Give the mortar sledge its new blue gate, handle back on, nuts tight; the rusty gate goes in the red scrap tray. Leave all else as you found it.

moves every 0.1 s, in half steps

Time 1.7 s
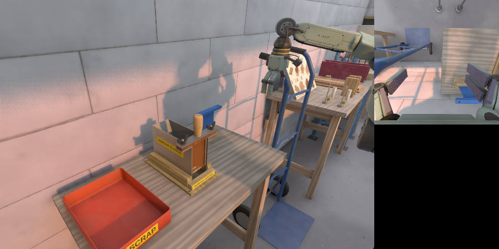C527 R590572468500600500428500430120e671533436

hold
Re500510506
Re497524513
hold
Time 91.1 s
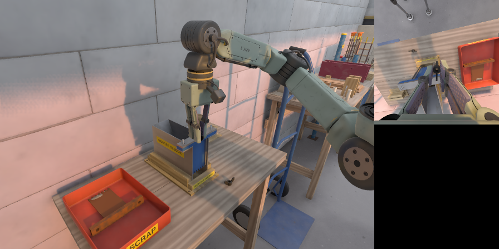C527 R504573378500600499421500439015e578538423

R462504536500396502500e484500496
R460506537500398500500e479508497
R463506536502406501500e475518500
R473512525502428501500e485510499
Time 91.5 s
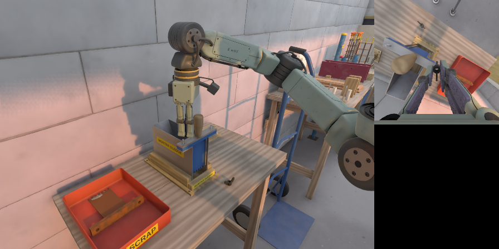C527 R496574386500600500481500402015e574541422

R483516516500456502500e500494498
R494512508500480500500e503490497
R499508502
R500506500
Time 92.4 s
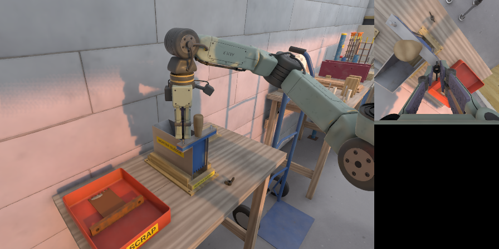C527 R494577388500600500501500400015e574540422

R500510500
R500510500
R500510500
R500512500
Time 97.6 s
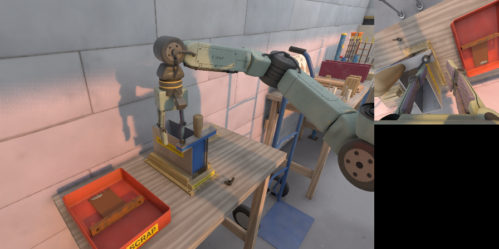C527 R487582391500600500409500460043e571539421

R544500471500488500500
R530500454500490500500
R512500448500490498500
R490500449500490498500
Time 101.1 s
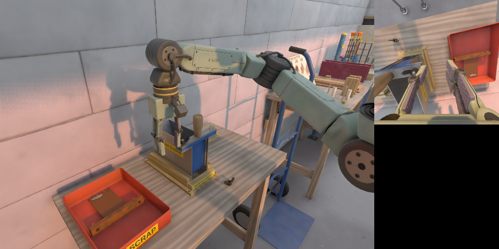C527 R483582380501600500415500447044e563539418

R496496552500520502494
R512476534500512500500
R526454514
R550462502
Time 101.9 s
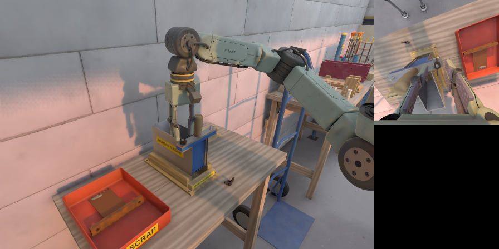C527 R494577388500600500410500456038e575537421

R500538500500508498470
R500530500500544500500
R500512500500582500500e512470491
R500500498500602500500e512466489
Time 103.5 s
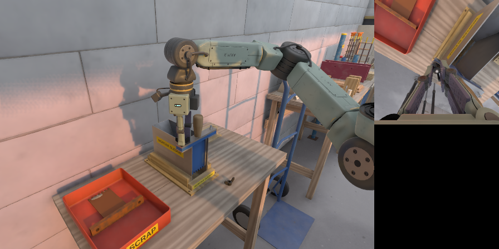C527 R494583387500600500526500596015e577533420

hold
hold
hold
R500500498500504500515
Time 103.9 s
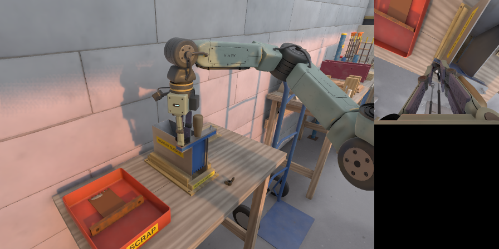C527 R494583388500600500532500595015e577534420

hold
hold
hold
hold
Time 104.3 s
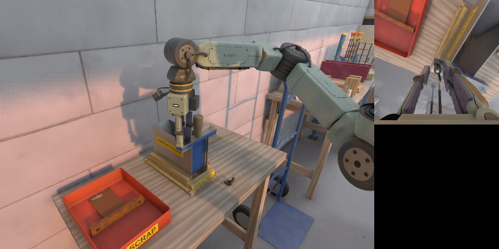C527 R493583387500600500534500594030e577533420

hold
R500488500
R500468500
R515458486500492500500
R539462459500476500500
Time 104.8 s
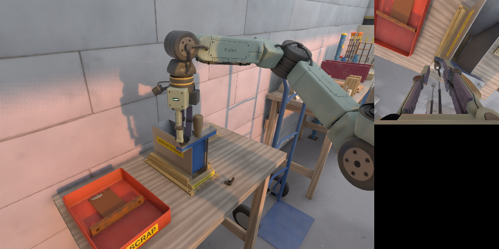C527 R494577386500600499532500595030e577531419

R566476441500462500500e529498507
R581492435500452500500e536510514
R590510457500446500500e548528521
R596526495500442500500e567550531
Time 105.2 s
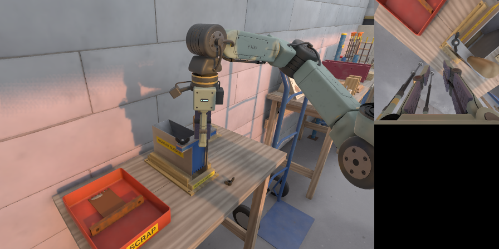C527 R510575375499600500500500600030e585533422

R591538535500444498500e582564533
R583546562500448498500e604550522
R573554569500452498500e613530507
R564564567500454498500e605530501
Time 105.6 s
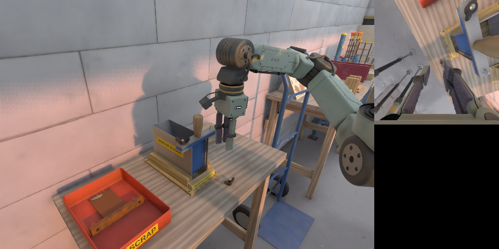C527 R527584385499600500464500593030e606543426

R550580554500464498500e579548503
R529598534500482498500
R510608514
R501614506
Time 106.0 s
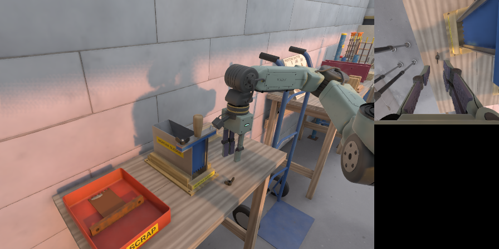C527 R534603393500600499449501586030e617553427

R499596502
R498564500
R500536500
R500520500
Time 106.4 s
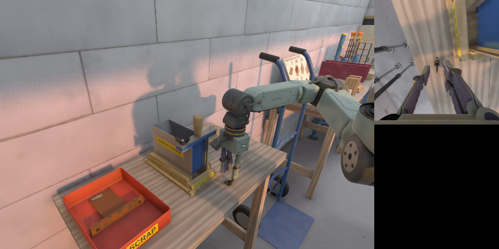C527 R534619393500600500449500586030e617561428

R500510500
hold
hold
R500500502
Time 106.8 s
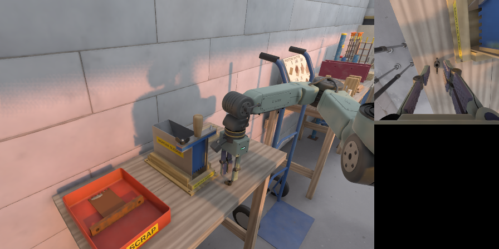C527 R534620393500600500449500586030e617561428

hold
R500500500
hold
R500506500
R500520502
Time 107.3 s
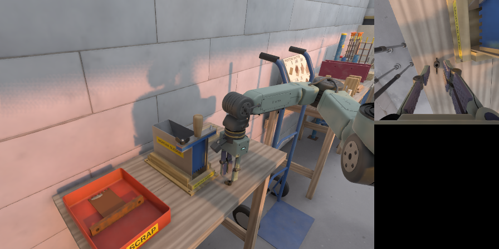C527 R534621393500600500449500586030e617561428

R500530502
R498532500500498500500
R498528500
R500520500
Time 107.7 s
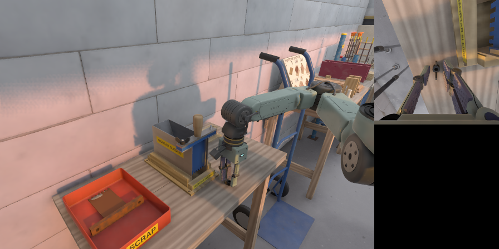C527 R534627394500600500449500586030e617564428

R500510500
hold
R500500500
R500500500500500500478
hold
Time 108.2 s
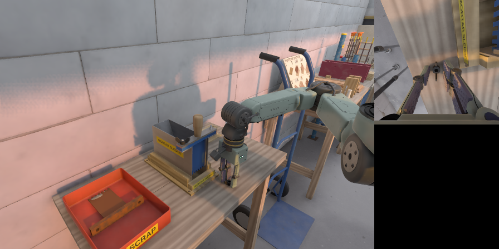C527 R534628393500600500449500586030e617565428

hold
hold
hold
hold
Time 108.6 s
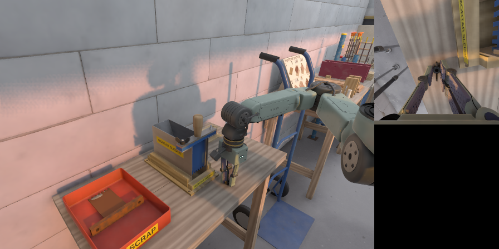C527 R534628393500600500449500586015e617565428

hold
hold
hold
hold
R500482500
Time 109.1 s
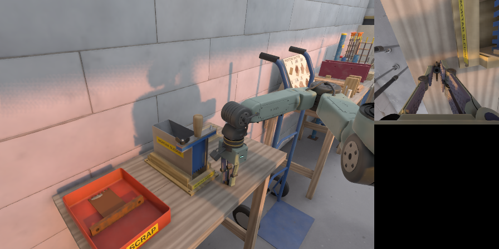C527 R534628393500600500449500586015e617565428

R500460500
R502428500
R500406500e499460496
R500392500
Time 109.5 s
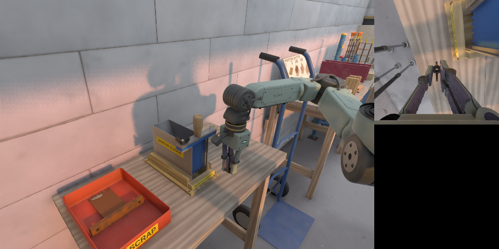C527 R534612393500600500449500586015e617559428

R500390500
R500390500
R500390500
R498390500500490500500e503422479
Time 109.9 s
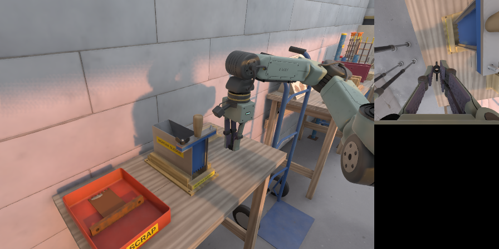C527 R534589393500600500448500585015e617548426

R493396506500480500500e497428478
R472416528500472500500e473460492
R449444554500470498500
R433478572500470498500
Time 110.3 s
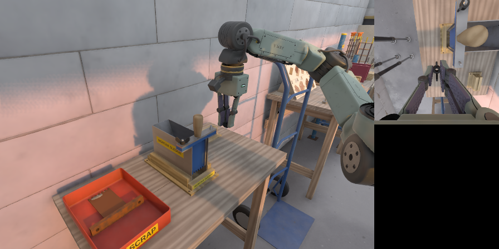C527 R527573401500600499432501574015e612538424

R431500573500474500500
R448514556500482502500
R469518534502490501500
R487518515
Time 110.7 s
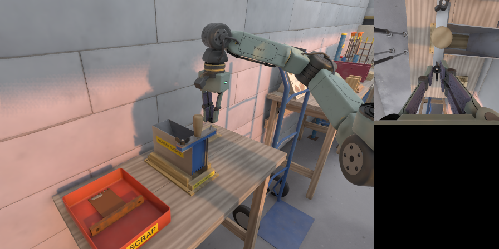C527 R518575411500600500424500566015e603541426

R497512503
R500508500
R500506500
hold
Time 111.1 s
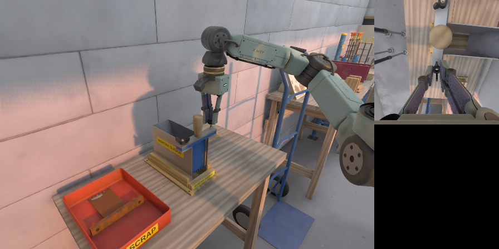C527 R518577411500600500424500565015e603542426

hold
hold
R500502500e503492497
R502506500e509484494
R502508500e511482493
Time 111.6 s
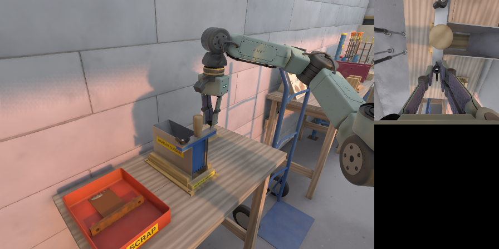C527 R518578411500600500424500566015e603540426

R500508500e509484494
R500510500e505492497
R500512500
R500512500
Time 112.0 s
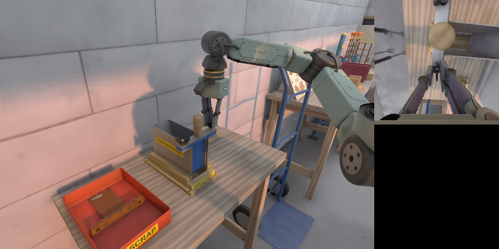C527 R518580411500600500424500565015e605539425

R500510500500508500500
R500506500500546500500
R500502500500588500500e505486495
R500502500500610500500
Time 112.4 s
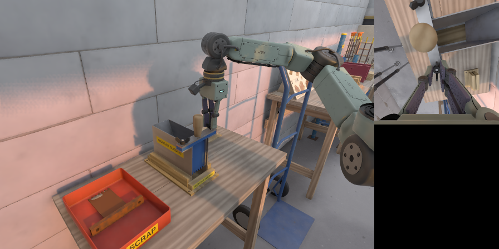C527 R518581411500600500457500590015e605537424

R500502500500616500500
R500502500500616500500e506478490
R500502500500616500500e500500500
R500500500500614500500e500500500
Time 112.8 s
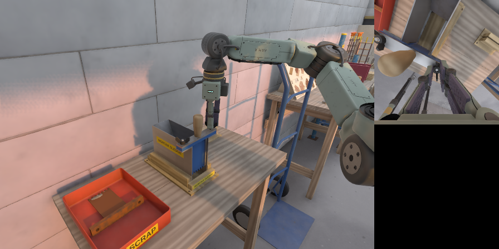C527 R518581411500600500539500592015e606533422

R500500500500606500500e498502500
R500500500500568500500
hold
R500500500500504500500
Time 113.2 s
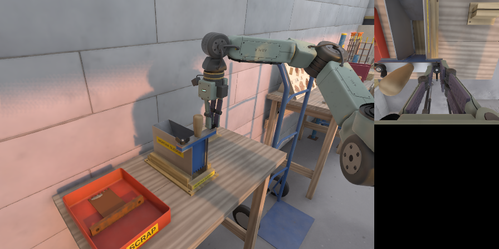C527 R518581411500600500572500570015e606533422

hold
R500500500500500500515
hold
hold
hold
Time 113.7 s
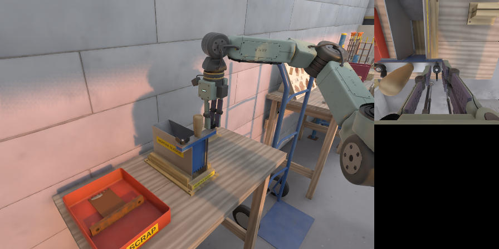C527 R518581411500600500572500570028e606533422

hold
hold
R499500502500498500514
R493500522500492500500
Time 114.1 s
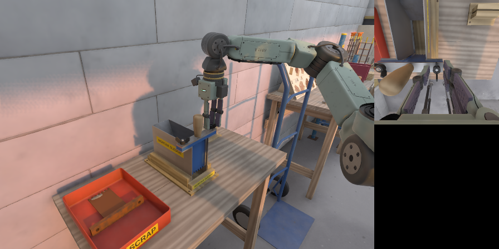C527 R517581411500600500571500571034e606533422

R488502544500484500500
R495502555500478500500
R510502549500476500500
R527500535500478500500
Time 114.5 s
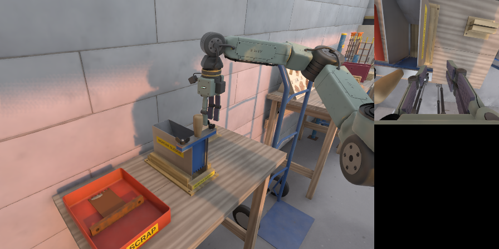C527 R517581421500600500559500581044e606536424

R538500521502478500500
R544500502502478500500
R541500484500478500500
R531500468500478500500
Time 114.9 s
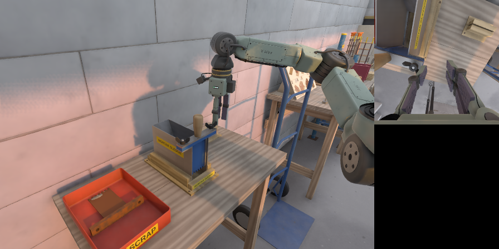C527 R526581421500600500546500589044e614538424

R515500459500476500500e509510502
R493502456500476498500
R474500461500478498500
R456500472500478498500
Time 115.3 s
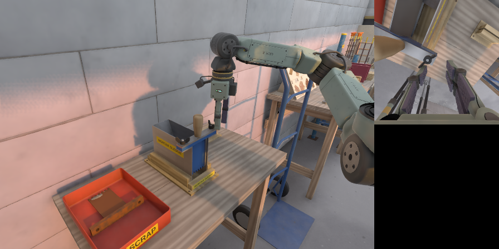C527 R524581413500600501530499595044e612539424

R447500486498478500500
R446502507498478500500
R450502523500478500500
R464500538500478502500
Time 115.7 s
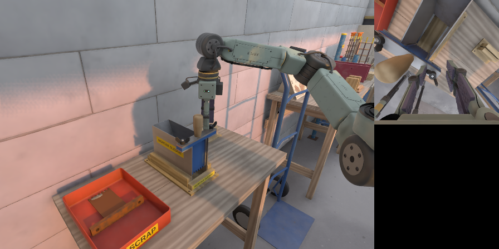C527 R513581415501600500514500599044e601540426

R480500546500478502500
R503500547500478502500
R520500538502478500500
R537500524502478500500
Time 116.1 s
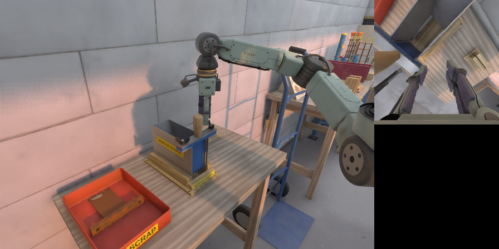C527 R514581423500600500498500600044e601543426

R544500510500478500500e547498497
R543500491500478500500e549482490
R535500475500478500500e539482490
R519500458500476500500
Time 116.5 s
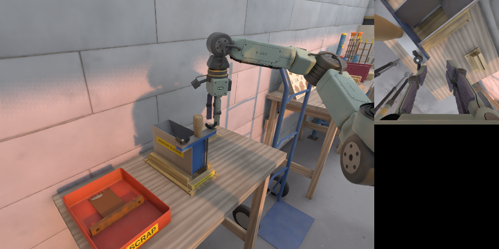C527 R522581421500600500482500598044e610541425

R501500452500476500500
R480502453500478500500
R461500460500478500500
R449500478500478498500
